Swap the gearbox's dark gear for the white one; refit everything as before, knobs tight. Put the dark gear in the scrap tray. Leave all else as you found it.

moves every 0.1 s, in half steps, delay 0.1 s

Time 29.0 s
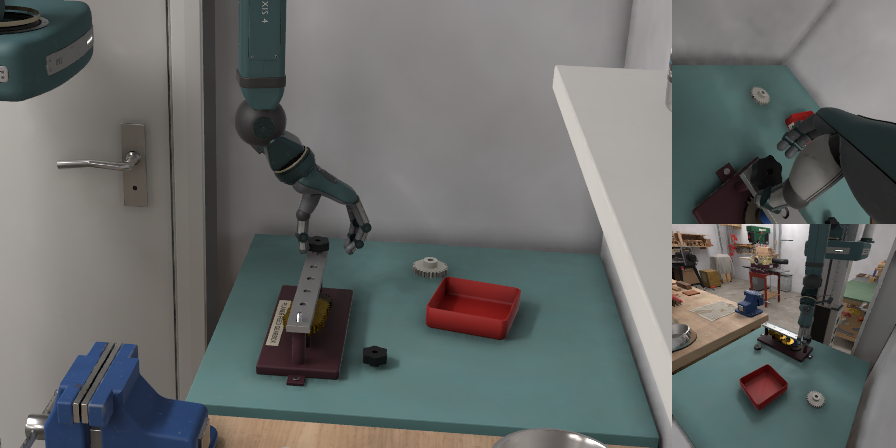C522 R503668649500600500598500519055t514506625i521576625m504576625e467528638

R528498505t498512499
R524498514t502513499
R520498523500496500500t506513500
R513498527500494500500t511512500
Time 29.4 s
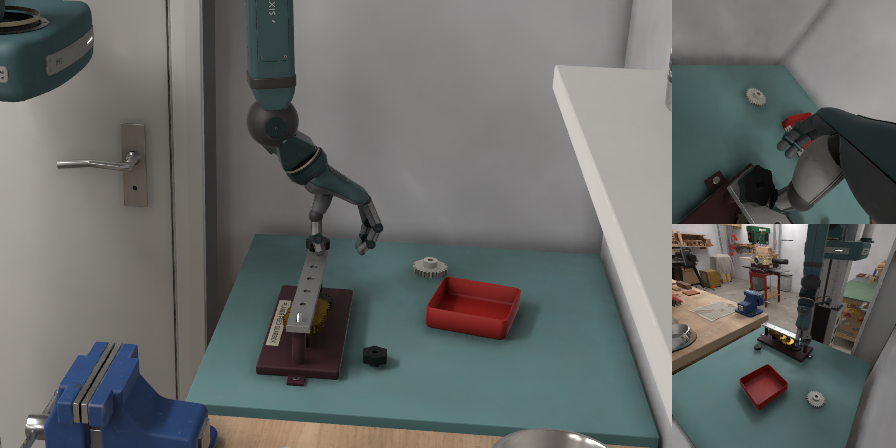C522 R507668650500600500598500520049t503512623i521576625m504576625e467528638

R502500527500494500500t513508501
R489500525502496499500t517503501
R479500519500496500500t514496502
R474502508t509492502
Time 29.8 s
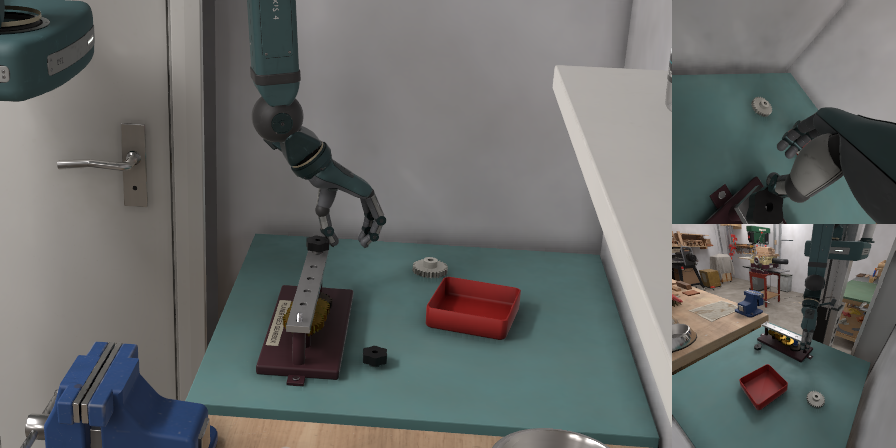C522 R508668656500600500597500524033t516528623i521576625m504576625e467528641

R473502502t504490502
R474502494t500489501
R474502487500502500500t496488501
R481502479500504500500t494488501
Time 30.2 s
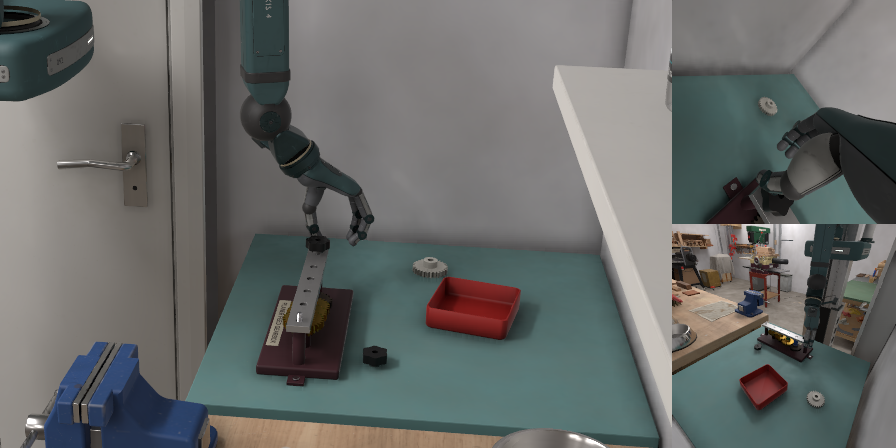C522 R503668656500600500597500525039t525522624i521576625m504576625e466528643

R489502474500504500500t492490501
R501502474500506500500t491495500
R511500475500506500500t489500500
R519500480500504500500t489504499
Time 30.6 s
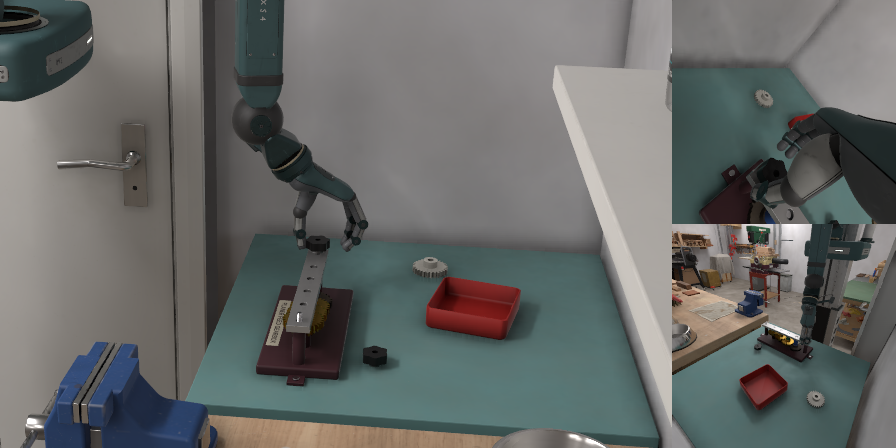C522 R501668651500600500598500521053t521508625i521576625m504576625e467528640

R525500488500504500500t491508499
R529500497t494510499
R527498507499498498500t499512500
R523498517499496498500t503512500
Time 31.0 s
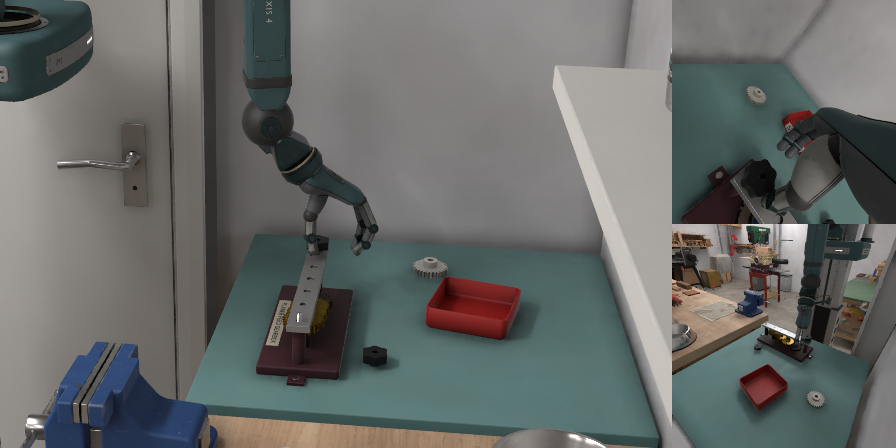C522 R506668649499600500598500519052t507509624i521576625m504576625e467528638

R517498522500496500500t507512500
R508500526500496500500t512510501
R499500526500496500500t513506501
R485500522500496500500t512499501
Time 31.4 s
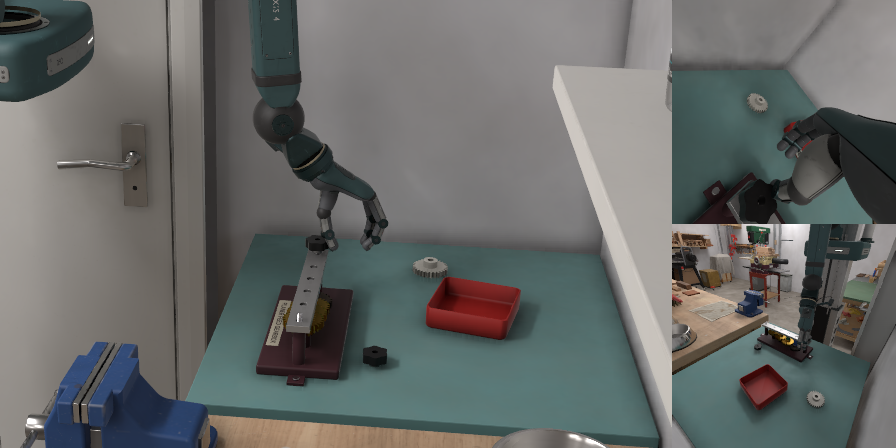C522 R509668653500600500597500522036t509526623i521576625m504576625e467528640

R478500517500496500500t508494501
R473502509500496500500t504492501
R473502502t500490501
R474502492500500500500t497490501
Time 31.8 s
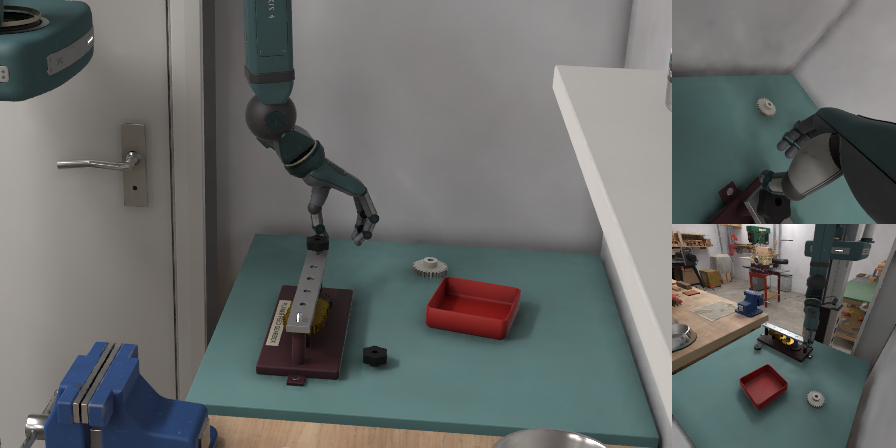C522 R505668657500600500597500525037t523525624i521576625m504576625e466528642

R478500485500502500500t494490501
R485500478500504500500t492493501
R493502476500506500500t490497500
R500502484t491502500
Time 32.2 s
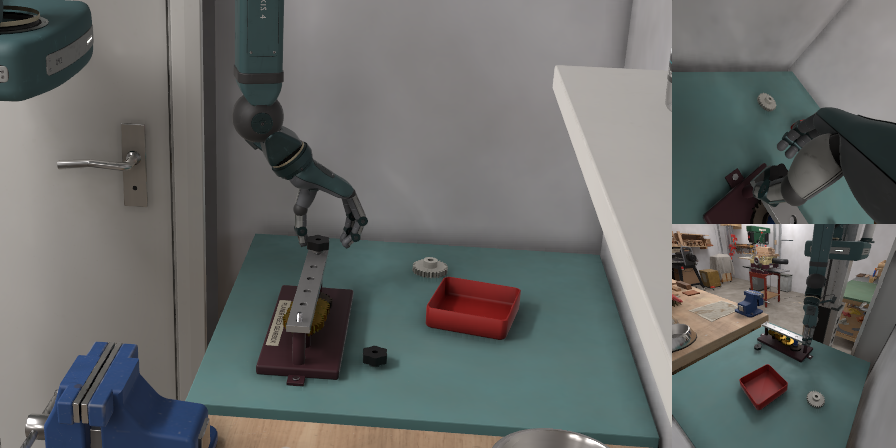C522 R501668653500600500597500523051t520510625i521576625m504576625e466527641

Rt493506499
Rt497507499
R501500502t499508499
Rt501509500
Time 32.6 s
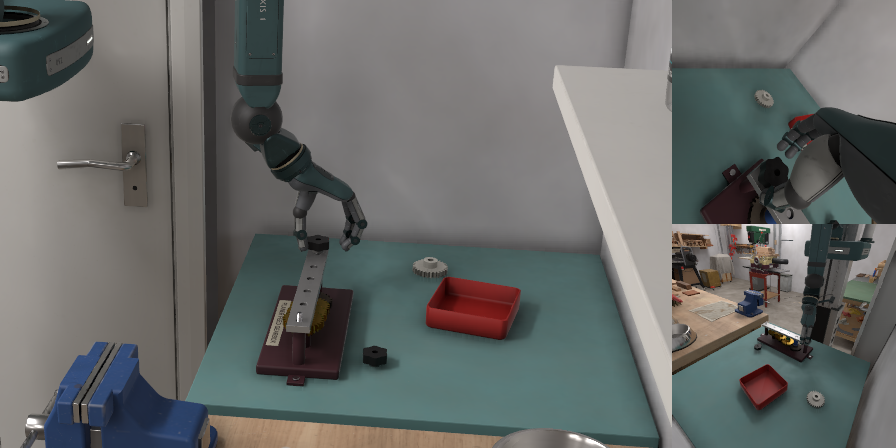C522 R501668652500600500598500522051t511511624i521576625m504576625e467527640

R490500499t502510500
R477500497t503511500
R479500500t504509500
R491500501t503505500
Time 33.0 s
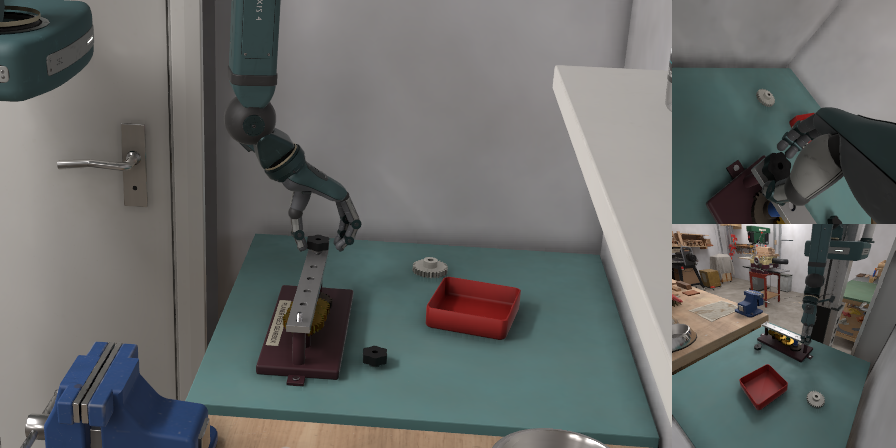C522 R498668651500600500598500522042t513520624i521576625m504576625e467527640

Rt502498500
R500500500500500500500t501496500
Rt500504500i500495500m500496500
Rt500504500m500495500
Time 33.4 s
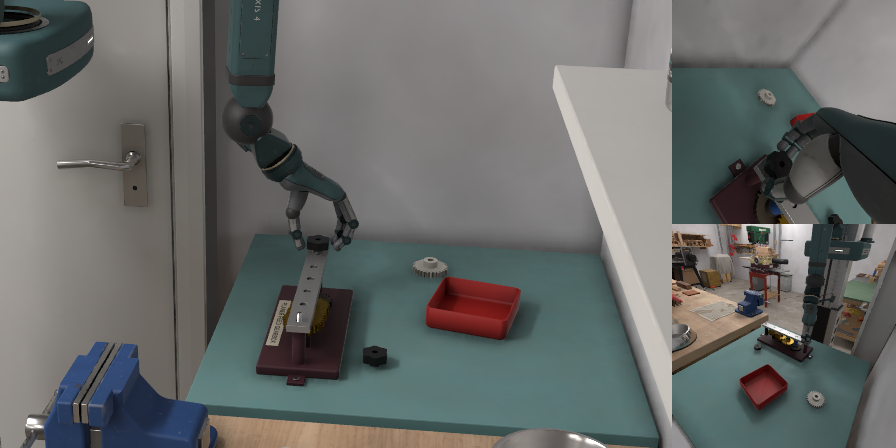C522 R497668651500600500597500522042t515519624i521576625m504576625e466527640

Rt500504500i500495500
Rt500499500i500495500m500495500
Ri500495500m500495500
Ri500500499m500495500
Rt500504500i500499500m500501500
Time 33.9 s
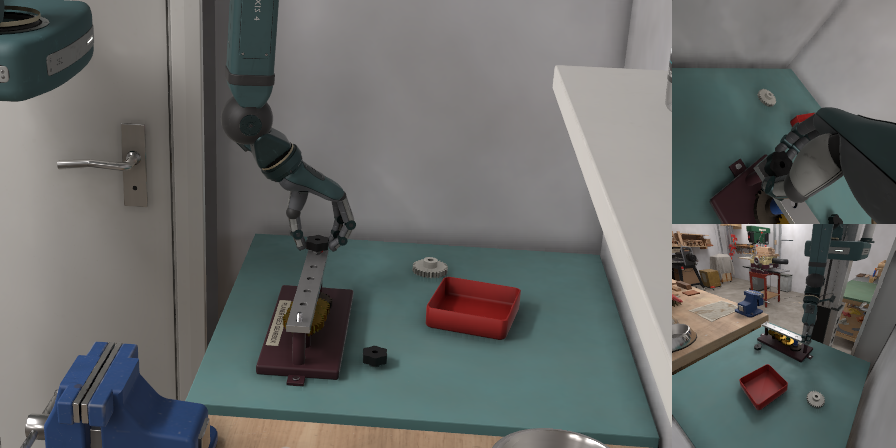C522 R497668651500600500597500522033t515521624i521569626m504569625e466527640

Rt501511498i500495499m500499499
R499498498t501513498i500492499m500498499
R500482500t501511498
R502462499i499492498m500495499
R510440497
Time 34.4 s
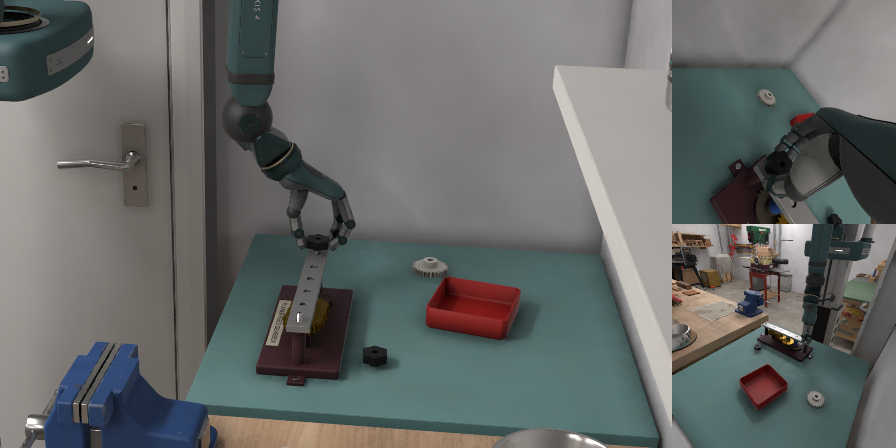C522 R497667651500600500598500522030t516524624i522569626m504570625e466526640

R518430492500502500500
R547438485500506500500
R572456477500510500500
R587488471500510500500
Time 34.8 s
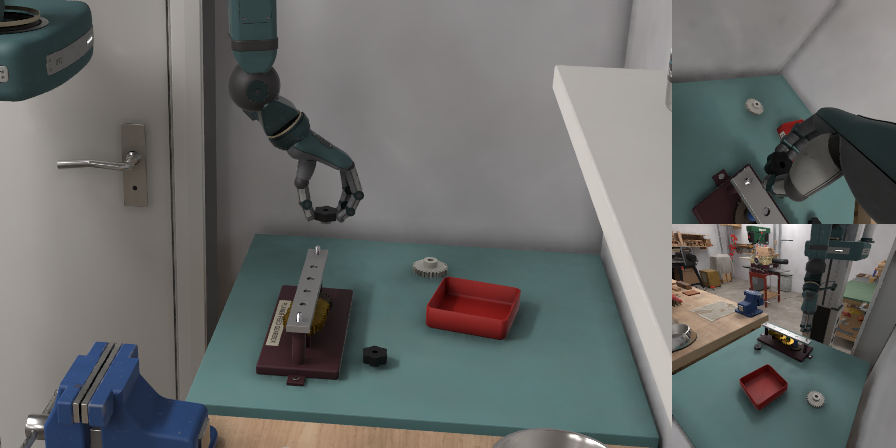C522 R502654650500600500598500520030t516524625i521568625m504569625e461514638

R586516469500510500500
R570550473500508500500t500512497i500492498
R551574480t500514497i500491498
R530590488500502500500t500515496i500490497m501495498
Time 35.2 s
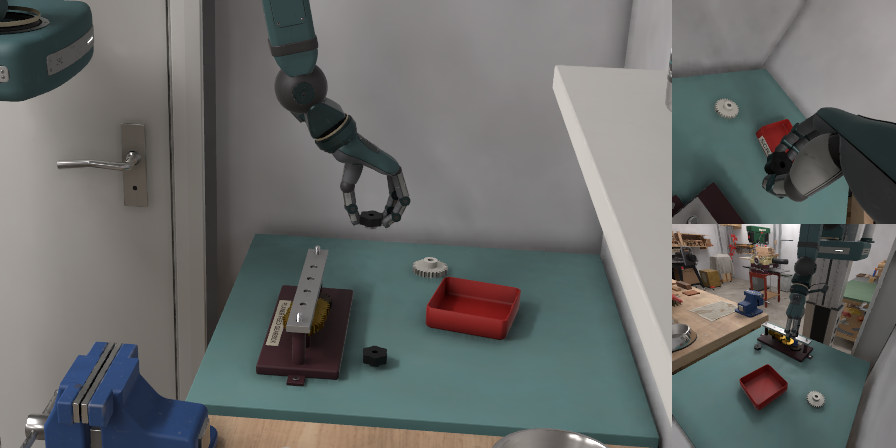C522 R519656644500600500599500513030t515524624i521568625m504569625e465520633

R515596494t501516496
R503598498
R499596498i499490498
R499580498
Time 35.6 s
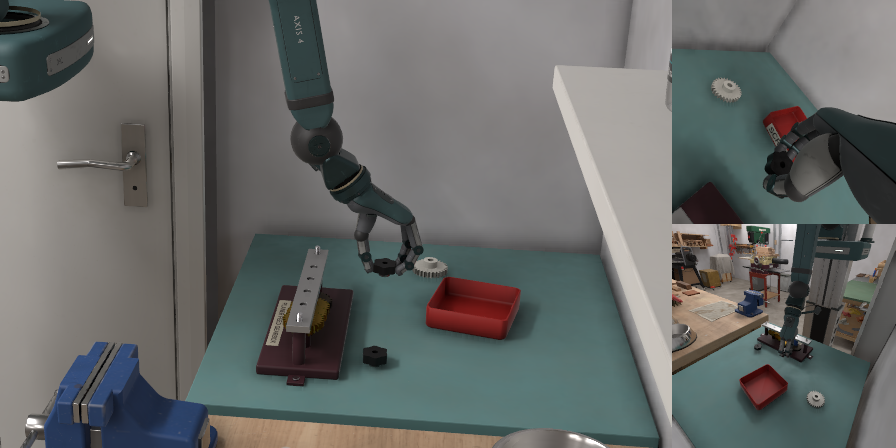C522 R523676643499600500599501512029t515524624i522568625m504569625e471539632

R499560498
R499534498
hold
hold
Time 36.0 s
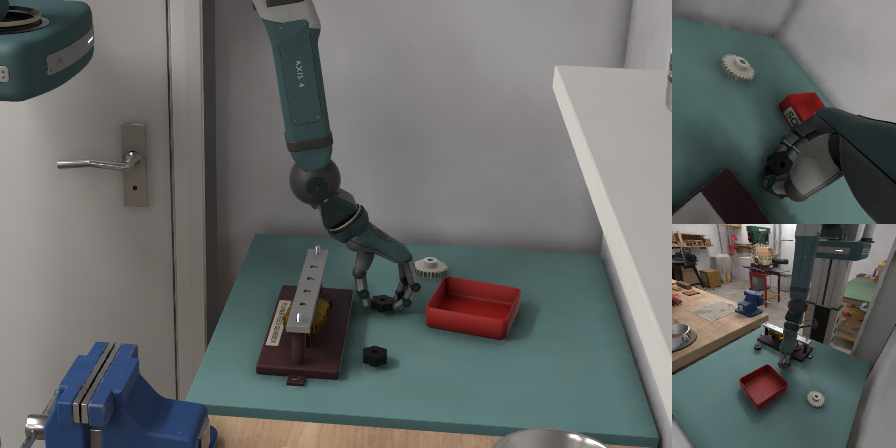C522 R523689643500600500599500512029t515524624i522568625m504569625e472551633

R498500501500500500500t501513497i499492498m500496499
Rt500505499i500497499m500498499
Rt500499500i500501500m500501500
R500494500t500497500i500503500m500503500
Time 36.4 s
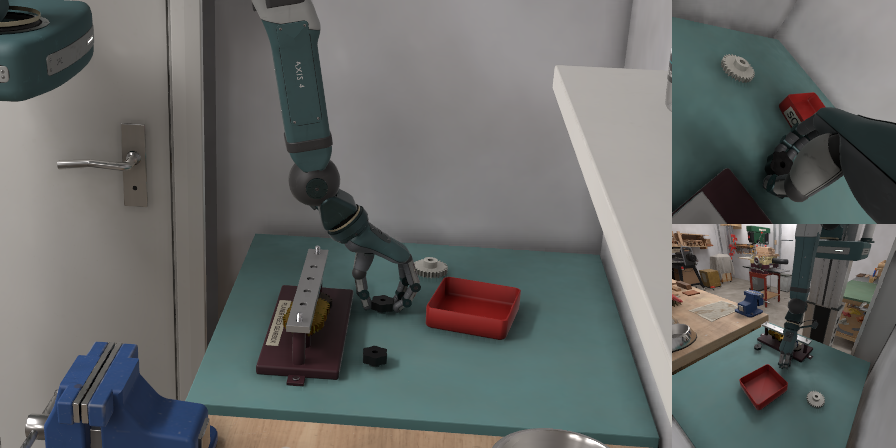C522 R523689643500600500599500512030t515524624i521568625m504569625e472551633

R500474500t500495500i500505500m500505500
R499450498t500493500i500509500m500508500
R492424493500502500500t500495500i500506500m500505500
R479408484502504499500
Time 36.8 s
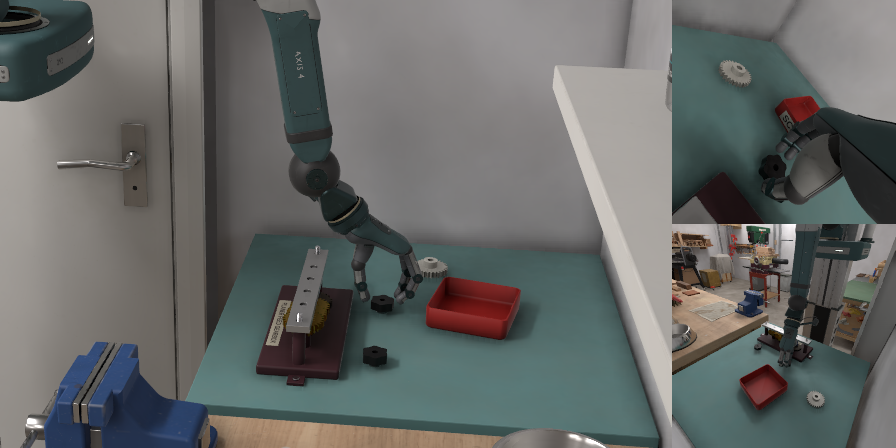C522 R523684643500600500599500512041t515518624i522574626m504575625e472546633

R455418466502508499500
R434440450502512499500
R418466438503516498500
R413488433503520498500
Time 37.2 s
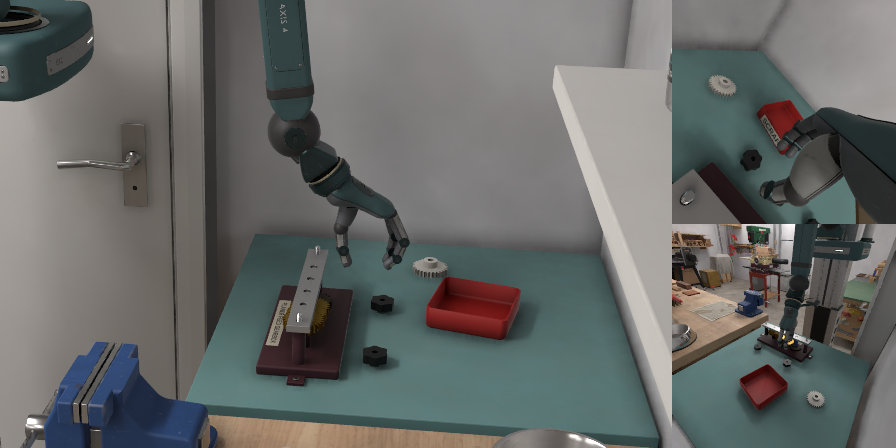C522 R515668636501600501600499507046t515516624i522577625m504577625e469529629

R414504434504520500500
R424512440503518501500
R452520461502512499500
R481522483
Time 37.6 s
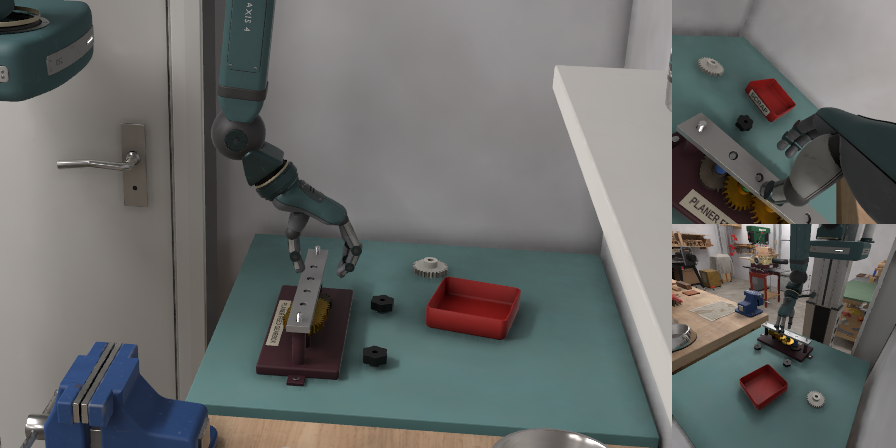C522 R497667624503600503600497493046t515516624i522577625m504577625e468527620

R498516497
hold
hold
hold
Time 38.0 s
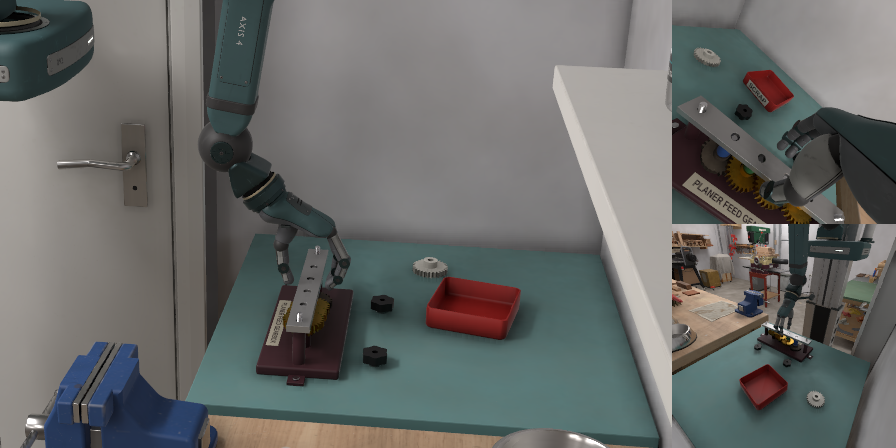C522 R495670622503600503600497491046t515516624i522577625m504577625e469530619

hold
R500514500t501506500i499495500m500495500
R500524500
R500520500t500506500i500495500m500495500
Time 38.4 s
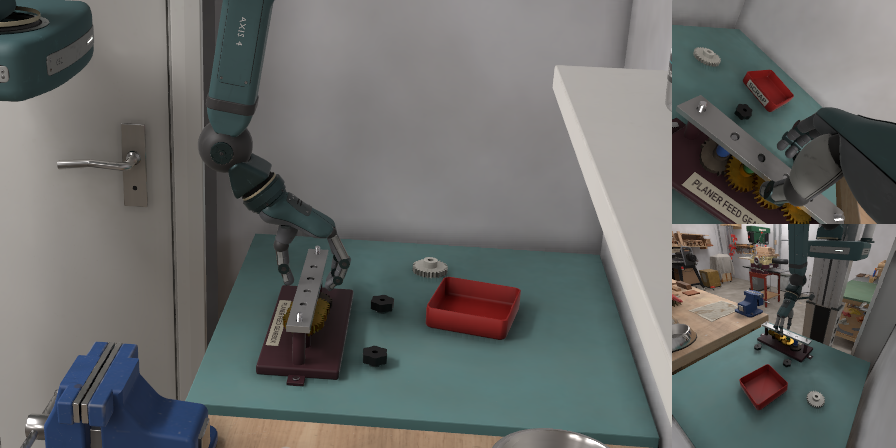C522 R495671622503600503600497491044t515517624i521576626m504576625e470531618

Rt500504500i500495500m500495500
Rt500504500i500495500m500495500
Rt500504500i500495500m500495500
Rt500499500i500494500m500498500
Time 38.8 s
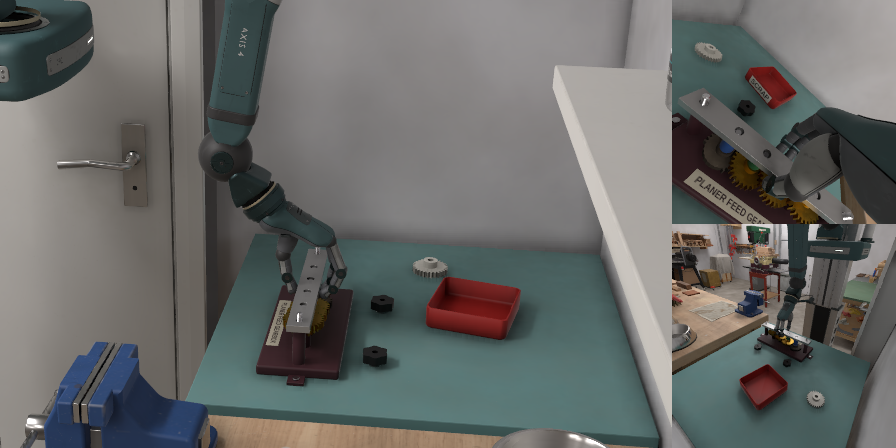C522 R495673622503600503600497491031t515523625i521569626m504569625e470534618

Rt500504499i500497499
Rt501512497i500494498m500497498
Rt502519495i500491497m500495498
Rt502519495i499489497
Rm500494498
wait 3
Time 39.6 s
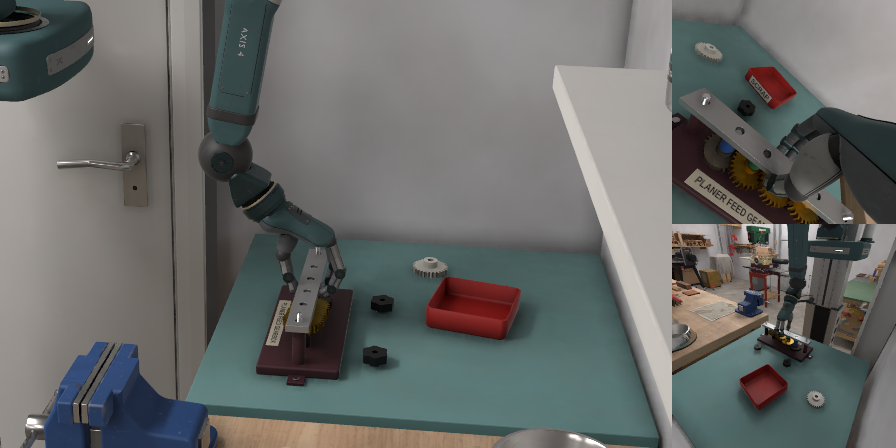C522 R495673622503600503600497491027t515525624i520567625m504567625e470534618

hold
R502492499
R502488499
R499484498
R496484500
R500486500
